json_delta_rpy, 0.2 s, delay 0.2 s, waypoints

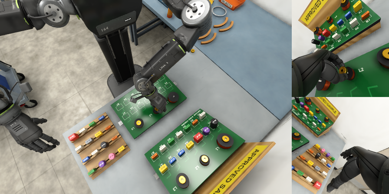R 455 -411 245, 0 0 -100, 99 14 0, 81, tips 13 -10 103, 18 89 104, 3 90 105, -11 90 102, -24 88 86. L 522 -7 49, 0 0 -100, -90 -43 0, 18, tips 13 -22 104, 20 -52 105, 5 -53 105, -9 -35 47, -18 -35 43. Base. Camera 658 -136 702, -32 15 -94, 48 88 -2

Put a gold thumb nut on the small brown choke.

{"right": {"position": {"x": 0.1, "y": 0.2, "z": 0.0}, "thumb": {"thumb_x": -0.1, "thumb_y": 0.0, "thumb_z": 0.0}}, "left": {"position": {"x": 0.6, "y": -1.2, "z": -2.2}, "grip": 0.05, "thumb": {"thumb_x": 0.9, "thumb_y": -14.5, "thumb_z": -3.7}, "index": {"index_x": -1.5, "index_y": 8.0, "index_z": -2.3}, "middle": {"middle_x": 0.7, "middle_y": 6.4, "middle_z": -2.0}, "ring": {"ring_x": -0.2, "ring_y": -0.2, "ring_z": -0.1}, "little": {"little_x": 0.8, "little_y": 1.3, "little_z": 1.3}}, "base": {"forward": 0.3, "left": 0.0, "turn_left": 0.0}}
